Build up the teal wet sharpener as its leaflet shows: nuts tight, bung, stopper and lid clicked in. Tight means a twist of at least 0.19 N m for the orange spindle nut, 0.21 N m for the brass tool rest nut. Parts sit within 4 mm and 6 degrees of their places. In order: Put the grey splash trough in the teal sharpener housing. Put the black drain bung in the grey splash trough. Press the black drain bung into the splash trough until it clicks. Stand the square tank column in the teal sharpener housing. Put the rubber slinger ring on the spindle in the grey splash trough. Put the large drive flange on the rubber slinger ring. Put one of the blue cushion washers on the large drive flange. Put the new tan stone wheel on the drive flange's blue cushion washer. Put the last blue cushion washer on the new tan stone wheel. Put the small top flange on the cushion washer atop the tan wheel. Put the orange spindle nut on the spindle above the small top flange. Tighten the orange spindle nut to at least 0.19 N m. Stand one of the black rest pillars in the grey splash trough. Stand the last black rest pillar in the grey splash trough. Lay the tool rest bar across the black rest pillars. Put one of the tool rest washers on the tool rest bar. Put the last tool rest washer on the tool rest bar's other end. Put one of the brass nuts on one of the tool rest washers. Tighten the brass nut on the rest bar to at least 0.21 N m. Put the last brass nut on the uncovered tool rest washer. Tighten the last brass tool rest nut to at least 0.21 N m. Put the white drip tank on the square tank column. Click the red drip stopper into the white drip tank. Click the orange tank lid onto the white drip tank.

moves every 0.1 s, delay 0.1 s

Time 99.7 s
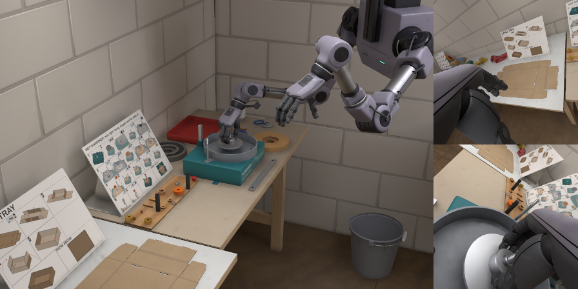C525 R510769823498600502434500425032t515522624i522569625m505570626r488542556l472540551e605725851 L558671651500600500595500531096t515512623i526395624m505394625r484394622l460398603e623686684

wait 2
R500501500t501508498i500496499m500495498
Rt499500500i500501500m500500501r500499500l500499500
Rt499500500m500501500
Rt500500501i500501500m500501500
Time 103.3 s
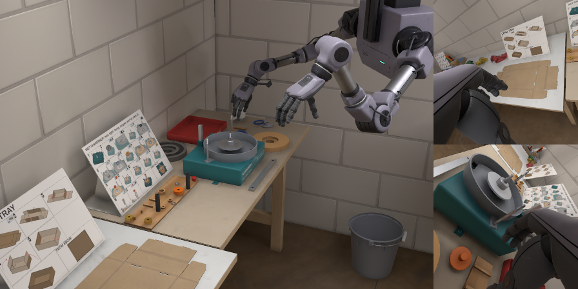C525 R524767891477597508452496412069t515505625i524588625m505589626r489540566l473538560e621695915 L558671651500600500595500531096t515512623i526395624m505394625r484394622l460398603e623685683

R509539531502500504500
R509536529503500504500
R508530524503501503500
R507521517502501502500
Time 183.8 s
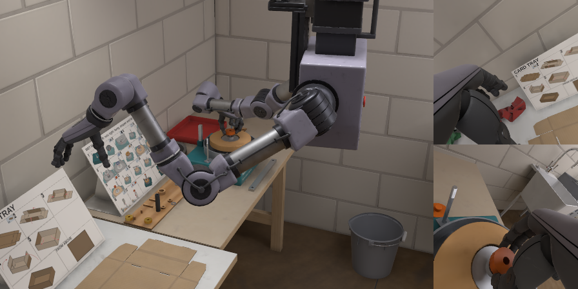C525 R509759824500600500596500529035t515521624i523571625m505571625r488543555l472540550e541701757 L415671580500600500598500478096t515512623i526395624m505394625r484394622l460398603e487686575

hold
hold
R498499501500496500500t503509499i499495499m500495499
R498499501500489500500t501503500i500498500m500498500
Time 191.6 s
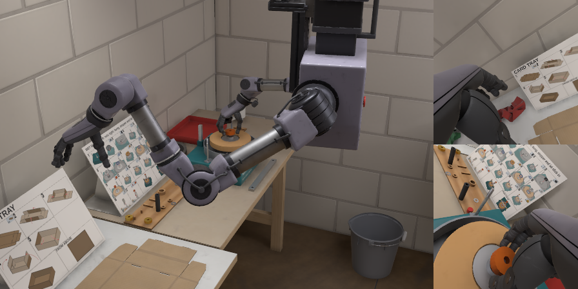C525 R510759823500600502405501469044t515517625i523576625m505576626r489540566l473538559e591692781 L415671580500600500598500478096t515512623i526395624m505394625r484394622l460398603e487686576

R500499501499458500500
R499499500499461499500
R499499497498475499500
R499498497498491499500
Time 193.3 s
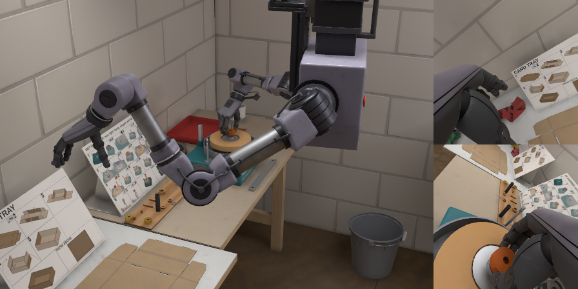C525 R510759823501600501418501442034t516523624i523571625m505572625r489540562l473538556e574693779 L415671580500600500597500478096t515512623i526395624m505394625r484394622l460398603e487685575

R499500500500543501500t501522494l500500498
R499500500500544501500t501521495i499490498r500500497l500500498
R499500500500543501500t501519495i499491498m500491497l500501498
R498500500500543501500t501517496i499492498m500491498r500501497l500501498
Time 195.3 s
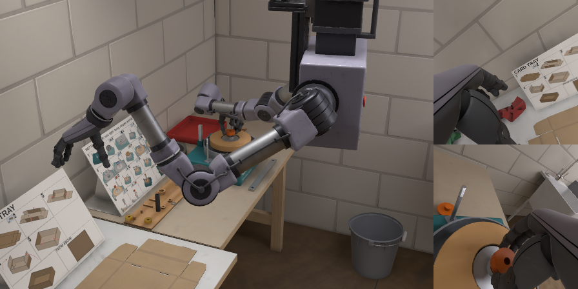C525 R509759824499600500595501532034t514522624i523570625m505572625r488543556l472540551e542702757 L414671580500600500598500478096t515512623i526395624m505394625r484394622l460398603e487686576

hold
Rt503514497
Rt502512498i500495499m500494499
R500500500500497500500t501505499i500498499m500498499
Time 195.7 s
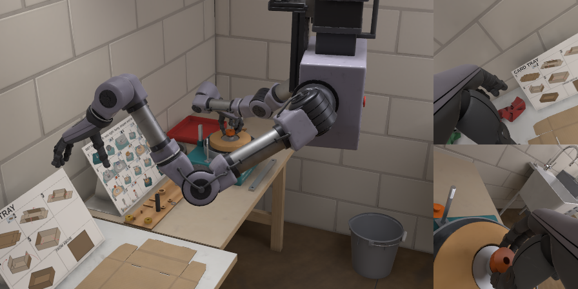C525 R509759824500600500596500529034t515522624i523571625m505572625r488543556l472540551e541701757 L415671580500600500598500478096t515512623i526395624m505394625r484394622l460398603e487686575

R500500500500492500500t499500500i500501500m500501500
R500500500500476500500t500499500
R499500501500458500500m500501500
R500501499500447500500t500499500i500501500
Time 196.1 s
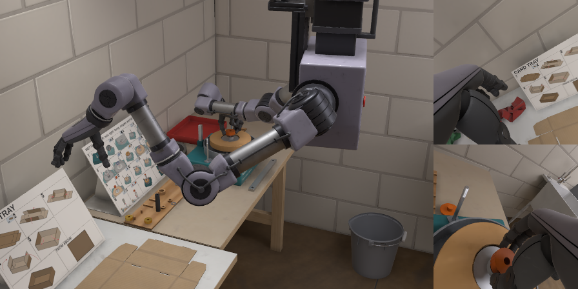C525 R509759824500600500574500568038t516520625i523572625m505574625r488543556l472540551e551709756 L415671580500600500597500478096t515512623i526395624m505394625r484394622l460398603e487685575

R500500499500444500500t499498500i500502500m500502500
R500500499500445500500t499496500i500503500m500503500
R500500499500443500500m500502500
R500500499500445500500i500502500r500499503l500499502
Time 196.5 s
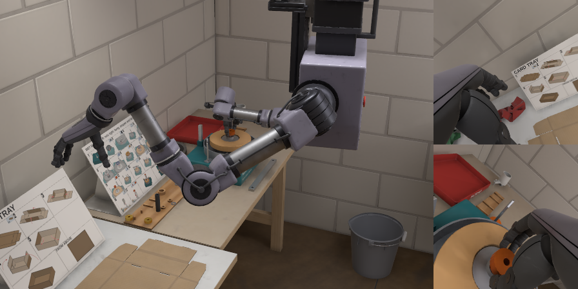C525 R509759824501600500511500599044t515517625i523575625m505576625r488543556l472540551e578716758 L415671580500600500597500478096t515512623i526395624m505394625r484394622l460398603e487685575

R500500499499445501500t500500499r500497506l500498505
R500500499499444501500t500501500r500497507l501498506
R500499499499445501500r500498506l500499505
R500499499499448501500r500500504l500500504
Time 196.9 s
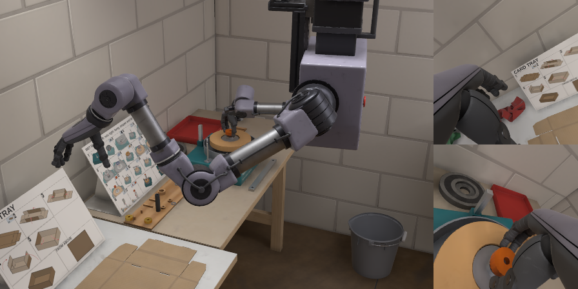C525 R509759823502600501435501576044t515517624i523576625m505576625r489540563l473538557e599704770 L415671580500600500597500478096t515512623i526395624m505394625r484394622l460398603e487685575

R501499501499454502500r500500503l500500502
R502500501499457501500
R501499502499460500500
R500498502499460500500
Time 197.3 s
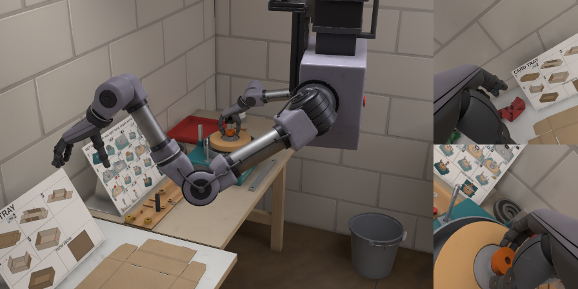C525 R509759823501600501402501522044t515517625i523576625m505576625r489540566l473538559e601692779 L415671580500600500598500478096t515512623i526395624m505394625r484394622l460398603e487685575

R501498502499459501500
R501499501499457501500
R500499500499458501500
R498498499498472501500
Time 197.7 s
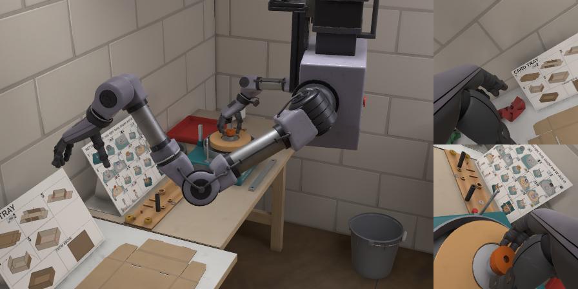C525 R510759823500600502408500462044t515517625i523576625m505576625r489540566l473538559e588692781 L415671580500600500598500478096t515512623i526395624m505394625r484394622l460398603e487686576

hold
R501500500499498499500
hold
hold
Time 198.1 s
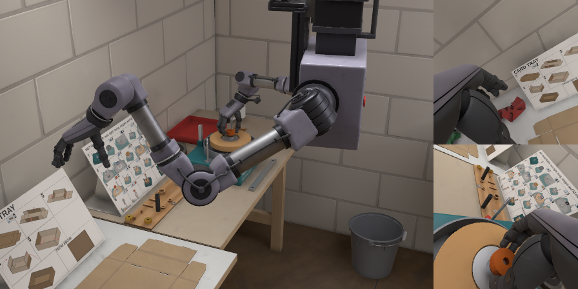C525 R509759823500600500412500452044t515517625i523576625m505576625r489540566l473538559e584693780 L415671580500600500598500478096t515512623i526395624m505394625r484394622l460398603e487686575

R500500500t500502500i500499500m500498500
Rt500506500i500495500m500495500
hold
Rt500500499i500495500m500496500
Rt501509498m500497499
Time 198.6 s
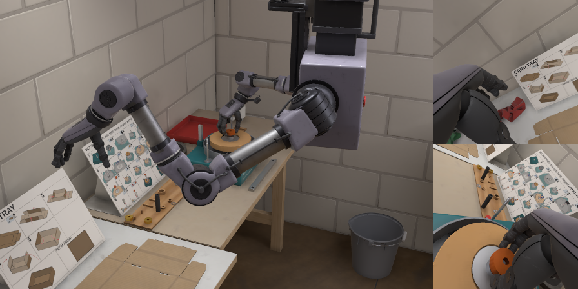C525 R510759823500600500412500453038t515519624i523571625m505572625r489540566l473538559e584693780 L415671580500600500598500478096t515512623i526395624m505394625r484394622l460398603e487686575

Rt502520495i499493498m500492497r500500497l500500498
Rt503531492i499489497m500488496
Rt502529492r500500497l500500497
R499499500500503500500i499487497m500487496r500500497
R499500501500519500500t502526493i499488497m500488496l500500498
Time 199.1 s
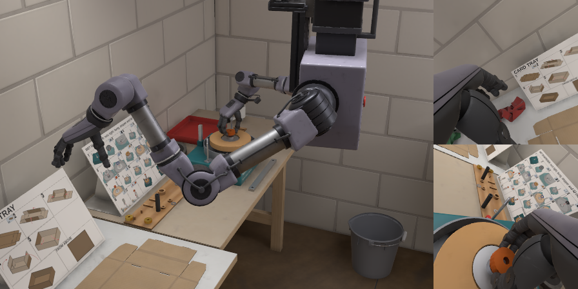C525 R510759823500600500412500453034t515522624i523571625m505571625r489540563l473538556e584693780 L415671580500600500598500478096t515512623i526395624m505394625r484394622l460398603e487686575

R498500501501536500500t503524494i499490498m500489497r500500497l500500498
R499500500501543500500t502521495i499491498m500491497r500501497l500500498
R499500500500543501500t502519496i499492499m500492498l500501498
R498500500500541501500t501516497i500493499m500493498r500501497l500501498
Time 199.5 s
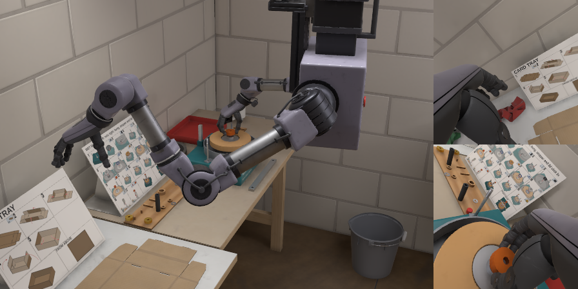C525 R509759823501600500400501502035t515521624i523571625m505571625r488541559l473538554e600690780 L415671580500600500598500478096t515512623i526395624m505394625r484394622l460398603e487685575

R498500500500541501500t501515497i500494499m500494498r500501498l500501498
R498500500500544501500t501513497i500495499l500501498
R498501501501547500500t502513498i500496499m500495499r500501499
R498501502501551500500t502512498r500501499l500501499
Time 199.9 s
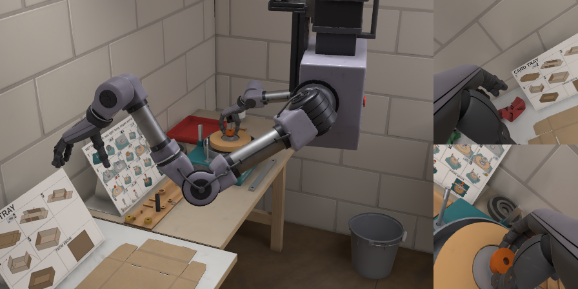C525 R509759823500600499419501559035t514521624i523571625m505571625r488542557l472539552e601700773 L415671580500600500598500478096t515512623i526395624m505394625r484394622l460398603e487686575

R499500502501556500500t503513497
R500500502500558500500t503514497m500495498
R499500502500557499500
R499500502500557499500t502516497i500495499m500494498
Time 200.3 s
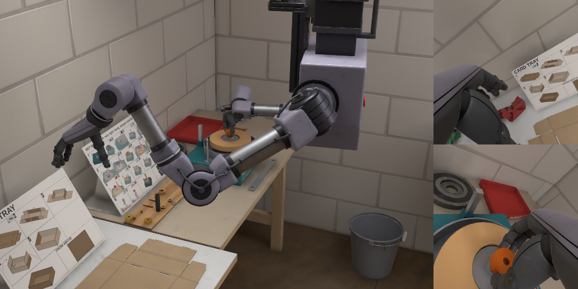C525 R509759824499600499487500599036t515520624i523571625m505571625r488543556l472540551e583714760 L415671580500600500598500478096t515512623i526395624m505394625r484394622l460398603e487686575

R500500501500557499500t502519496i500494499m500493498
R500500501500557498500t503520496i499493499m500492498
R500500501500557498500
R500500500499554498500
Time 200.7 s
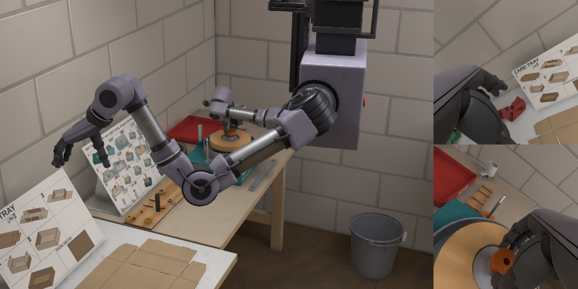C525 R509759824499600500565501576035t514521624i523570625m505571625r488543556l472540551e556712755 L415671580500600500598500478096t515512623i526395624m505394625r484394622l460398603e487686576

R501500500499548499500t504517497i500495499m500493498
R501500499499532499500t504515497
R500500499499513499500t504514497m500494498
R500500499t504512498i500496499
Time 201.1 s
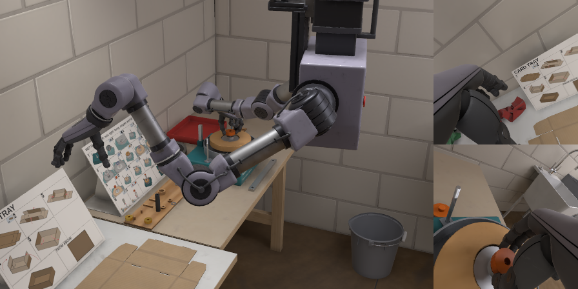C525 R509759824499600501595500530035t514521624i523570625m505572625r488543556l472540551e541701757 L415671580500600500598500478096t515512623i526395624m505394625r484394622l460398603e487686576

hold
Rt502509498i500496499m500495498
R500500500500497500500t500504500i500498500m500498500
R500500500500491500500t499500500i500500501m500501500
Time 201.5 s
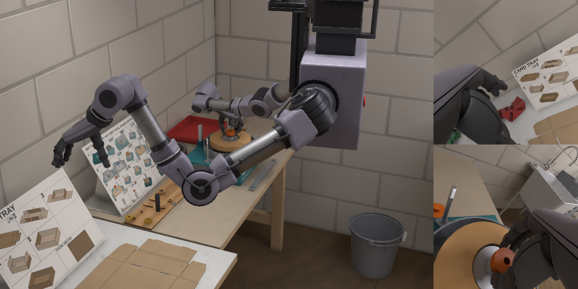C525 R509759824500600500596500530035t515521624i523571625m505572625r488543556l472540551e541701757 L415671580500600500598500478096t515512623i526395624m505394625r484394622l460398603e487686575

R499500500500474500500t499499500i500501500
R499500500500456500500m500501500
R500501498500446500500t500499500i500501500
R500501498500444500500t500497500i500503500m500502500
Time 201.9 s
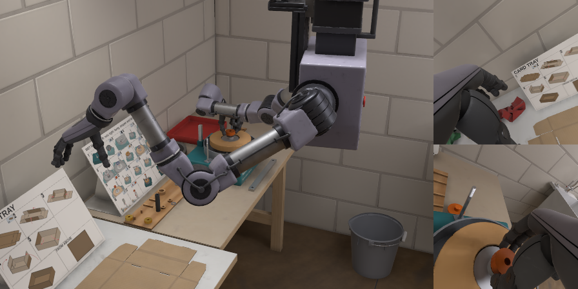C525 R509759824500600500573500569038t514520625i523572625m505574625r488543556l472540551e558713755 L415671580500600500597500478096t515512623i526395624m505394625r484394622l460398603e487685575

R500500499500444500500t500496500i500503500m500503500
R499500500500445501500
R500500500499445501500t500499500i500502500m500501500r500498504l500499504
R500500499499445501500r500497506l501498505
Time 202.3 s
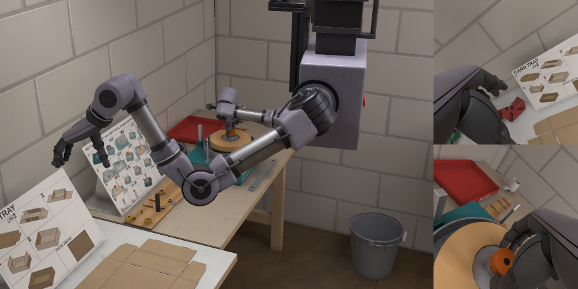C525 R509759824501600500499500600045t514516625i523575626m505577625r488543556l472540551e584714761 L415671580500600500597500478096t515512623i526395624m505394625r484394622l460398603e487685575

R500499499499444501500t501501500r500497507l501498506
R500499499499445501500r500499506l500499504
R500499500499448501500r500500504l500500503
R501499500499455502500r500501503l500500502
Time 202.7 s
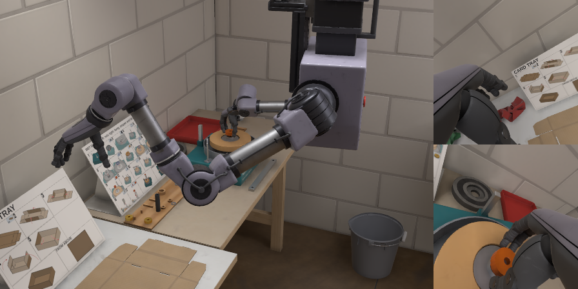C525 R509759823502600501427501568045t515517625i523576626m505577625r489539564l473538558e601700773 L415671580500600500597500478096t515512623i526395624m505394625r484394622l460398603e487685575

R501499501499458501500
R501499502499460500500
R501499502499460501500
R501499502499460501500
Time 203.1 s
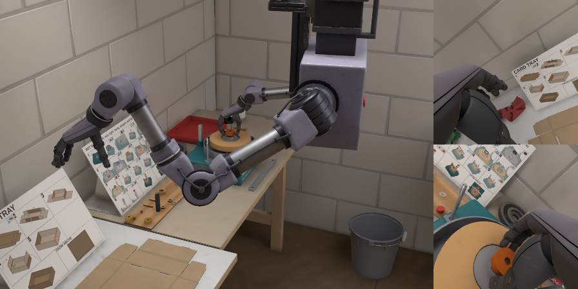C525 R509759823501600501401501513045t515517625i523576626m505577625r489540566l473538559e599691780 L415671580500600500598500478096t515512623i526395624m505394625r484394622l460398603e487685575

R501499502499456500500
R499498500498459500500
R498498498498474501500
hold
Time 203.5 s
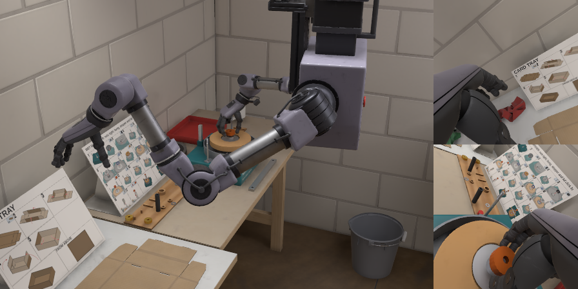C525 R509759823500600501410500456045t515517625i523576626m505577625r489540566l473538559e584693780 L414671580500600500598500478096t515512623i526395624m505394625r484394622l460398603e487686576

R501500500
hold
hold
Rt500501500i500499500
